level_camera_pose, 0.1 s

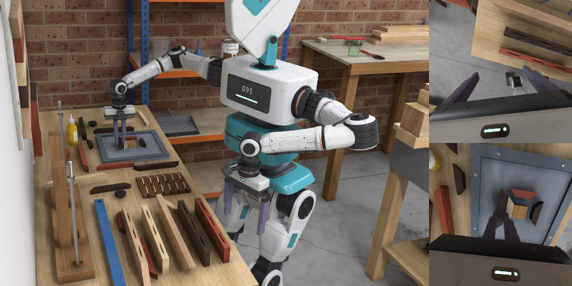R -374 910 1940, 0 100 -1, 94 0 33, 18. L 138 819 1223, 0 100 0, -70 0 72, 128. Base. Camera 957, 2 42 91, 100 -6 0
R406727735500600499594500533018 L534705556500600500430500572128 B500500500

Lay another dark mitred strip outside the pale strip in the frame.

R403729734500600500594500533001
